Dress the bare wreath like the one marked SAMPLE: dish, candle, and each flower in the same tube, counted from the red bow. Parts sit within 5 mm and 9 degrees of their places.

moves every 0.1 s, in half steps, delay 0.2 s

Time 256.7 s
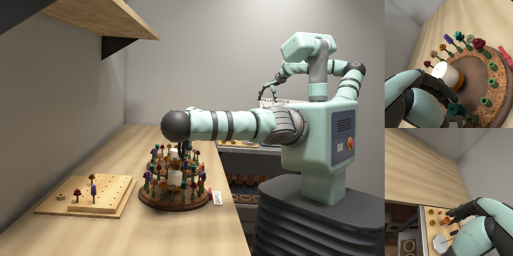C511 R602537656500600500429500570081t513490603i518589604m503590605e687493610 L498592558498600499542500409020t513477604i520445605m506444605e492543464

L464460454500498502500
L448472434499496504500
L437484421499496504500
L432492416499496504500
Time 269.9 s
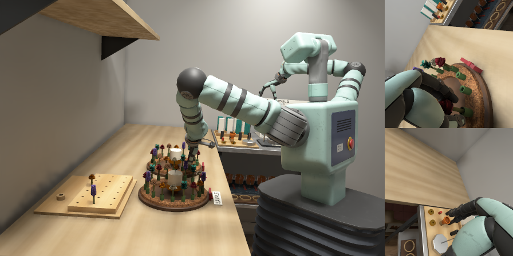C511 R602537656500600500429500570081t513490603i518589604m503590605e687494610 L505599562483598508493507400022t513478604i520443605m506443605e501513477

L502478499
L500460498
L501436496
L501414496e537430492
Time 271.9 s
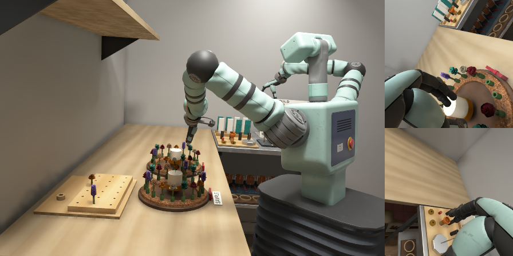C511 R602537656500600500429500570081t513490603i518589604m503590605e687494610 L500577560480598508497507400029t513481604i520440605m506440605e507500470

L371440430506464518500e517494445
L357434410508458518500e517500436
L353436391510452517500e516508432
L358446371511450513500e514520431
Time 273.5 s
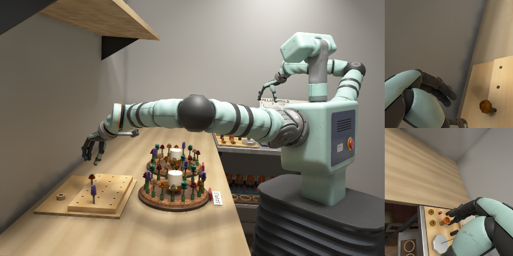C511 R602537656500600500429500570081t513490603i518589604m503590605e687494610 L422585498481598493581512442029t513481604i520440605m506440605e505529439

L500516516497502497500e487512520
L500506508e493504513
L501502502
hold
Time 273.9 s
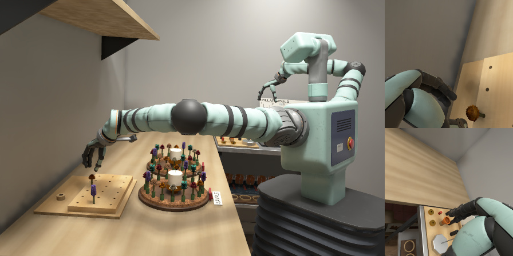C511 R602537656500600500429500570081t513490603i518589604m503590605e687494610 L421590503484598490581507441029t513481604i520440605m506440605e500533444

hold
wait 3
L504494499
hold
hold
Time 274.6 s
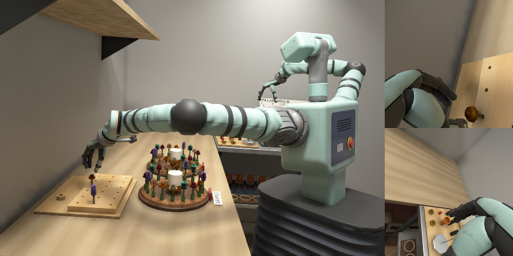C511 R602537656500600500429500570081t513490603i518589604m503590605e687494610 L421591503484598490581507441029t513481604i520440605m506440605e500533445

L502496500
hold
L502498500
L502512499
L502528499
L502540499
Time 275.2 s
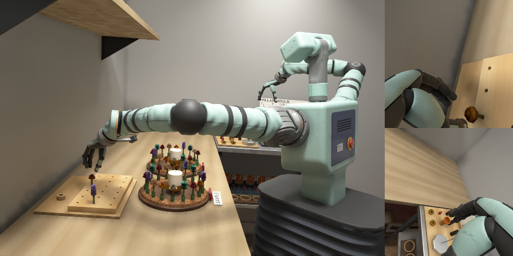C511 R602537656500600500429500570081t513490603i518589604m503590605e687494610 L421591503484598490581507441029t513481604i520440605m506440605e500533445

L504548501
L502540500
L502526500498500500500
L502510500
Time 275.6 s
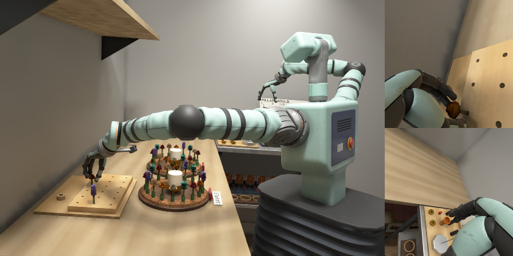C511 R602537656500600500429500570081t513490603i518589604m503590605e687494610 L422601503484598490581507441029t513481604i520440605m506440605e499536446

hold
L504496499
hold
Lt500497500i500503500m500503500
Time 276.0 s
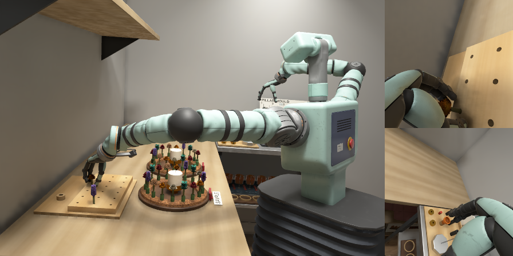C511 R602537656500600500429500570081t513490603i518589604m503590605e687494610 L421604503485598489581506441029t513481604i520440605m506440605e499538447

Lt500495500i500505500m500505500
Lm500505500
Lt500496500i500505500m500505500
Lt500496500i500505500m500505500
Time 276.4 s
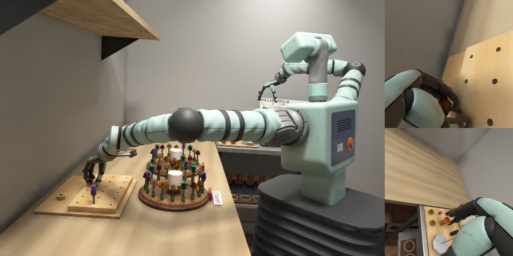C511 R602537656500600500429500570081t513490603i518589604m503590605e687494610 L422604503485598489581506441022t513478604i520443605m506444605e499538447

Li500505500m500505500
Lt500496500i500505500m500505500
Lt500496500i500505500m500504500
Lt500496500i500503500
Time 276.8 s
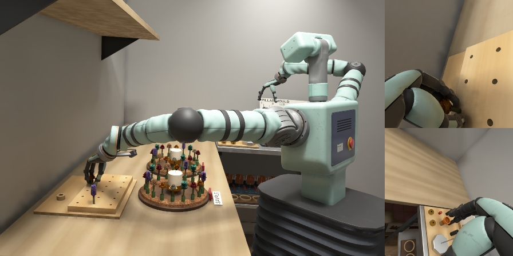C511 R602537656500600500429500570081t513490603i518589604m503590605e687494610 L422604503485598489581506441012t513474604i520449605m506450605e499538447

Lt499500500i500501500
Lt500498499i500502499m500502499
Lt500498500i500501500m499500500
L502494500t500498500i500501500m500501500
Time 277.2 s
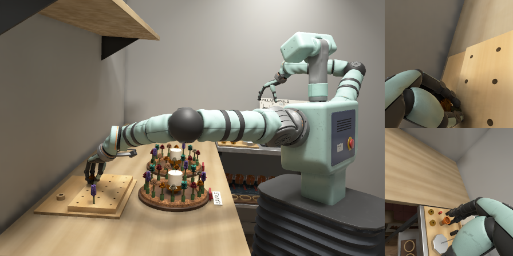C511 R602537656500600500429500570081t513490603i518589604m503590605e687494610 L422604503485598489581506441006t513471604i520452605m506453605e499538447

L502482500
L502468499i500499500m500499500
L504446499i500499500m500499500
L507426504
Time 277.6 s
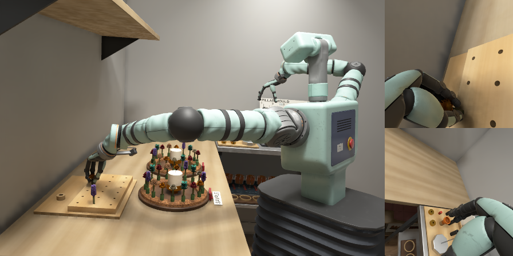C511 R602537656500600500429500570081t513490603i518589604m503590605e687494610 L422602503485598489581506441003t513469604i520454605m505454605e499538446

L521414513500502500500
L537412525
L554426540500506500500
L572450552500508498500
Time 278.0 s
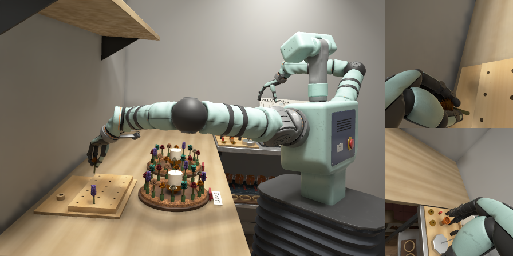C511 R602537656500600500429500570081t513490603i518589604m503590605e687494610 L425586505484598489580507441004t513469604i520453605m505453605e501531444

L581472558500508498500
L586488562500510500500
L588496562500510498500
L586498562500510498500
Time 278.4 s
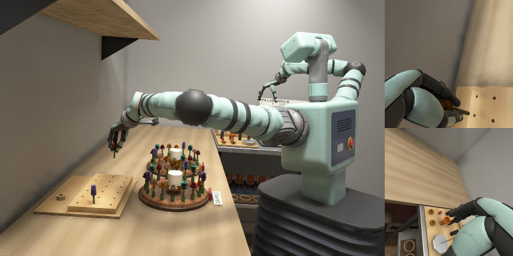C511 R602537656500600500429500570081t513490603i518589604m503590605e687494610 L440577517483598490577507436004t513469604i520453605m505453605e503526443

L586498562500510498500
L588498562502510499500
L586498562502510500500
L586498562500510500500
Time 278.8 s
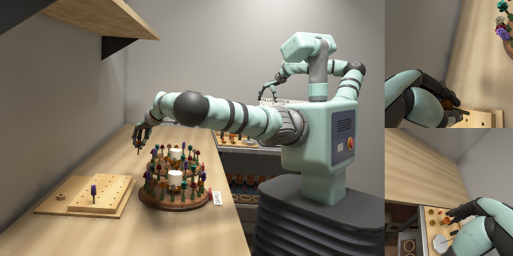C511 R602537656500600500429500570081t513490603i518589604m503590605e687494610 L459577531483598492572507431004t513469604i520453605m505453605e501527445

L586498562500510498500e474520549
L586498562500510498500e474518557
L586496562500510500500e474520566
L586496562500510500500
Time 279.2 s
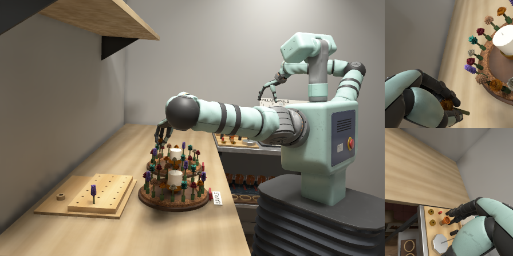C511 R602537656500600500429500570081t513490603i518589604m503590605e687494610 L478577545482598493567507426004t513469604i520453605m505453605e496531454

L586498560500510498500
L584500559500510498500
L581508557500510500500
L572514552500508500500
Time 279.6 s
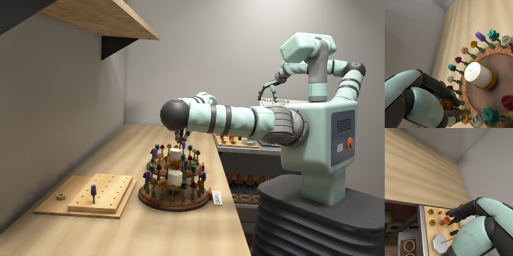C511 R602537656500600500429500570081t513490603i518589604m503590605e687494610 L497577559482598495561507421004t513469604i520453605m505453605e491536470

L551518535500506500500
L529522517
L511514505
hold
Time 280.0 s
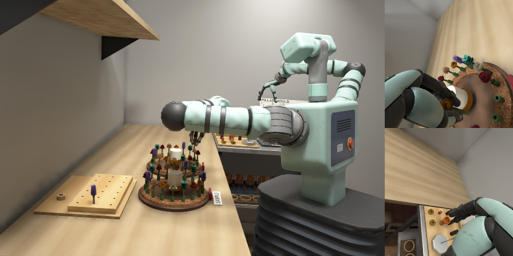C511 R602537656500600500429500570081t513490603i518589604m503590605e687494610 L510581569481598495557507418004t513469604i520453605m505453605e490539488

L501498496
hold
hold
hold
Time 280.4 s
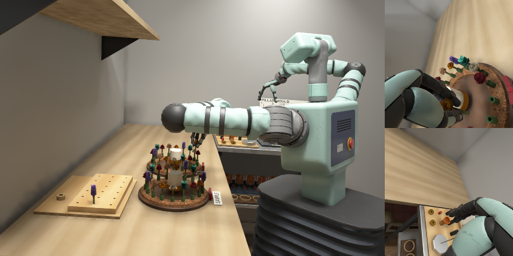C511 R602537656500600500429500570081t513490603i518589604m503590605e687494610 L511582569482598495556507418004t513469604i520453605m505453605e490541489

hold
hold
L499498496
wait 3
L504506499
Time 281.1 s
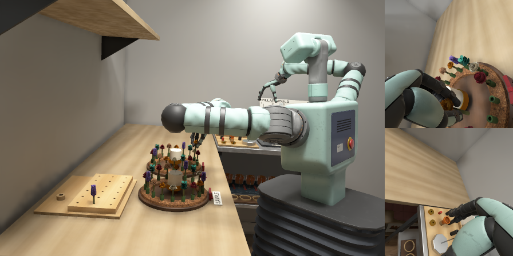C511 R602537656500600500429500570081t513490603i518589604m503590605e687494610 L511582569482598495556507418004t513469604i520453605m505453605e490541489

L507516498
L507526496
L507534496
L505534497
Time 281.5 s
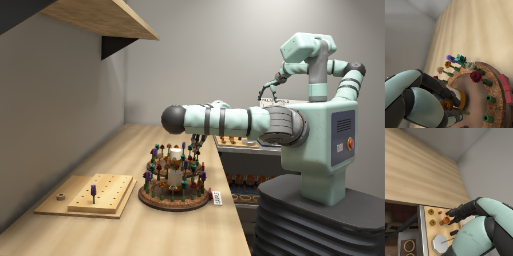C511 R602537656500600500429500570081t513490603i518589604m503590605e687494610 L511585569482598495556507418004t513469604i520453605m505453605e490542489

L500530498
L497528497
L494522499
L496518499
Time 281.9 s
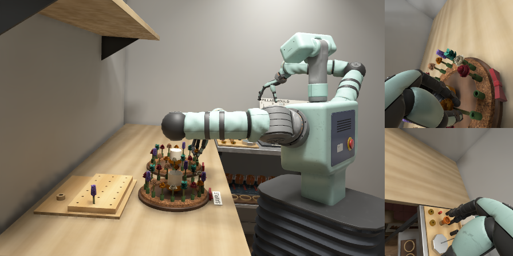C511 R602537656500600500429500570081t513490603i518589604m503590605e687494610 L512593569482598495556507418004t513469604i520453605m505453605e491548490

L499514498
L501514496
L501512496
L500506498
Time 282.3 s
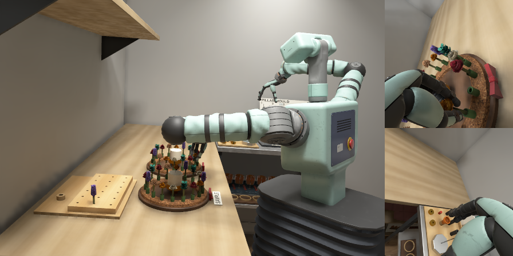C511 R602537656500600500429500570081t513490603i518589604m503590605e687494610 L511597569482598495556507418004t513469604i520453605m505453605e491551489

hold
hold
hold
Lt500506500i500494500m500494500
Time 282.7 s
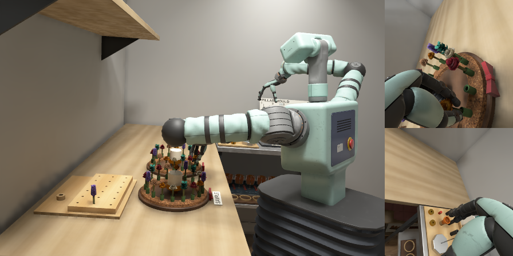C511 R602537656500600500429500570081t513490603i518589604m503590605e687494610 L511599569482598495556507418004t513469604i520453605m505453605e491552489

L500494498t500512500i500488500m500488500
Li500488500m500488500
L500494498t500508500
L500494498i500497500m500497500
L502492499
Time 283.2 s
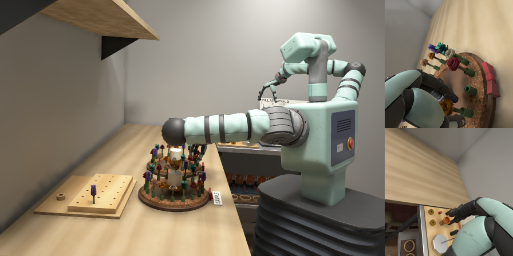C511 R602537656500600500429500570081t513490603i518589604m503590605e687494610 L511599569482598495556507418022t513478604i520443605m505443605e491552489

L502478499
L501462496
L494450492
L485442484500498498500
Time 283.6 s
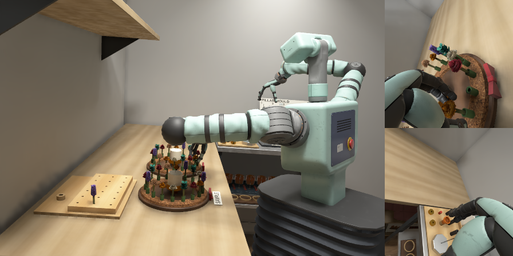C511 R602537656500600500429500570081t513490603i518589604m503590605e687494610 L511597569482598495556507418029t513482604i520440605m505440605e491551489

L465448465501494496500
L443462447503490497500
L429478436503486497500
L424490430501486496500
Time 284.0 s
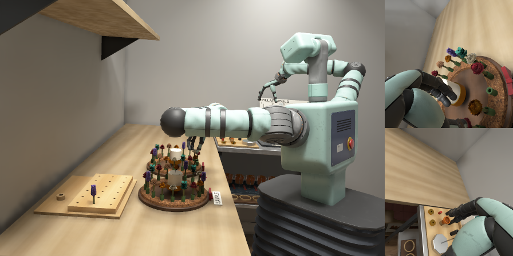C511 R603537656500600499429500570081t513490603i518589604m503590605e687494610 L507586565483598496558506419029t513482604i520440605m505440605e490543483

L422494430500486498500
L422496430502486499500
L423498428503484497500
L428498425501484496500
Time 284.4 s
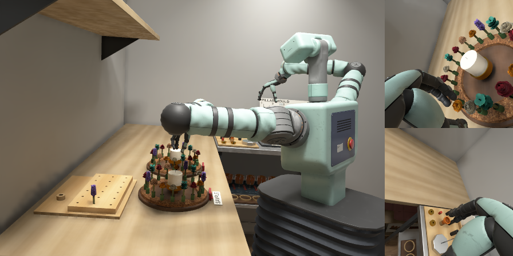C511 R602537656500600500429500570081t513490603i518589604m503590605e687494610 L491583551486599496566506425029t513482604i520440605m505440605e492537463

L430496424501486496500
L430498422503486497500
L435498419503486497500
L438496417503486497500
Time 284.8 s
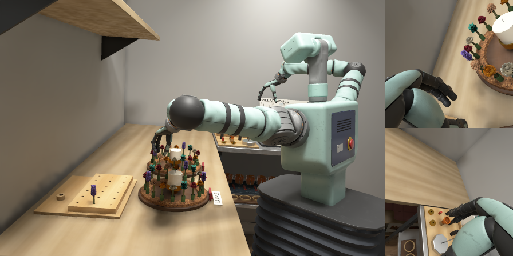C511 R602537656500600500429500570081t513490603i518589604m503590605e687494610 L474583535490599496575505433029t513482604i520440605m505440605e500529447

L440496416500486498500
L444496415500486498500
L447498411503484497500
L450498410503484497500
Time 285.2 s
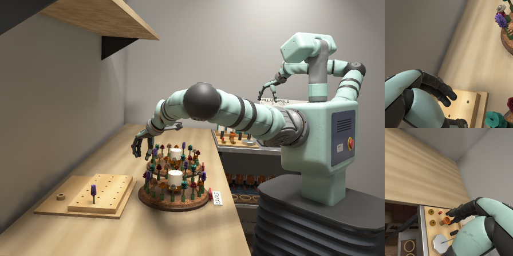C511 R602537656500600500429500570081t513490603i518589604m503590605e687494610 L459583516493600497581504442029t513482604i520440605m505440605e508521437

L453496406501486496500
L455496407501486496500
L456498407503486497500
L456500407502486499500
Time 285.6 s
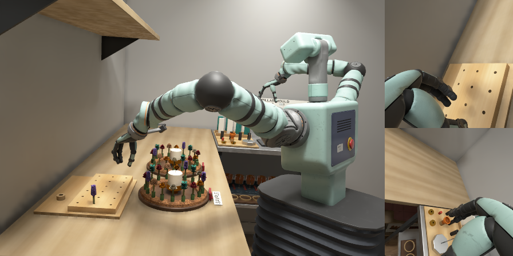C511 R602537656500600500429500570081t513490603i518589604m503590605e687494610 L448583497496600498587502451029t513482604i520440605m505440605e515514433

L458506410500486498500
L464514419501486496500
L474520444
L487522470500496500500
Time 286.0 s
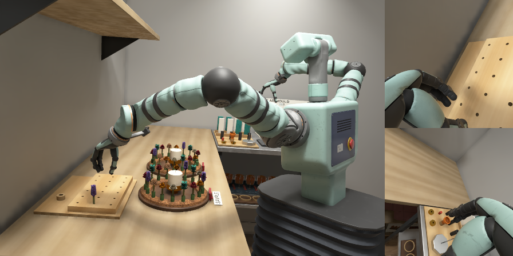C511 R602537656500600500429500570081t513490603i518589604m503590605e687494610 L438584476499600500592501461029t513482604i520440605m505440605e517512432

L497512487
hold
hold
hold
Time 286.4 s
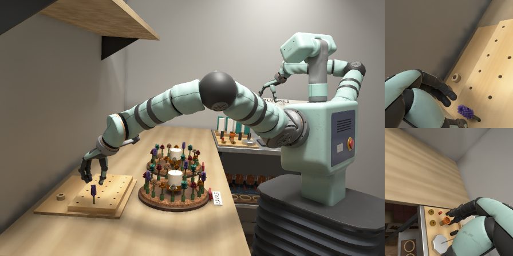C511 R602537656500600500429500570081t513490603i518589604m503590605e687494610 L434589468501600501594500465029t513482604i520440605m505440605e516514432

hold
hold
L502498500
hold
L504496501
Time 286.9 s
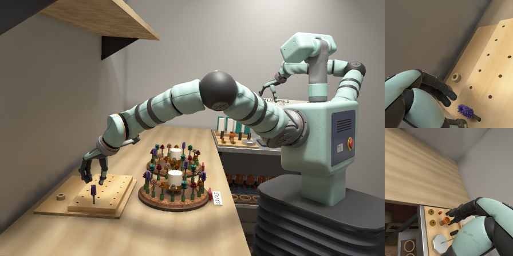C511 R602537656500600500429500570081t513490603i518589604m503590605e687494610 L434589468500600500594500465029t513482604i520440605m505440605e516514432

hold
L502496500
hold
L500502500
L498510501
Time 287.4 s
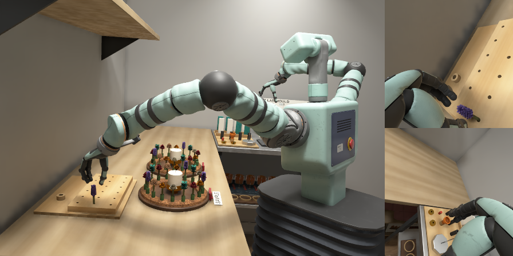C511 R602537656500600500429500570081t513490603i518589604m503590605e687494610 L434589469500600500594500465029t513482604i520440605m505440605e516514432

L497518503
L500526502
L502526500
L502520499
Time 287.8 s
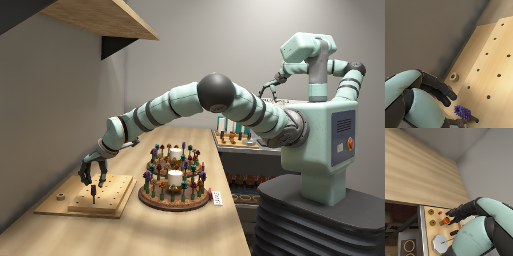C511 R602537656500600500429500570081t513490603i518589604m503590605e687494610 L433591469500600500594500465029t513482604i520440605m505440605e514515432

L502512499
hold
hold
hold
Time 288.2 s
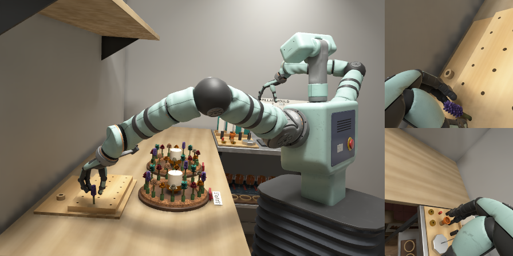C511 R602537656500600500429500570081t513490603i518589604m503590605e687494610 L433597469500600500594500465029t513482604i520440605m505440605e513518433

Lt500495500i500505500m500505500
hold
Li500505500m500505500
Lt500496500i500505500m500505500
Li500505500m500505500
